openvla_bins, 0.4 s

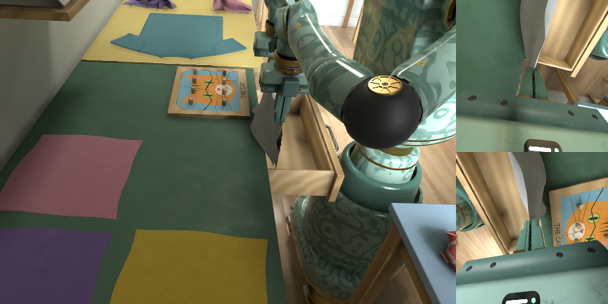R 116 -193 910, -6 76 64, -100 -3 -5, 2. L 119 -82 781, -6 77 64, 100 2 6, 2. Base. Camera 1307, 5 -76 -65

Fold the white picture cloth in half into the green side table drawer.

127 116 158 128 128 128 1 127 116 158 127 128 127 5 128 128 128
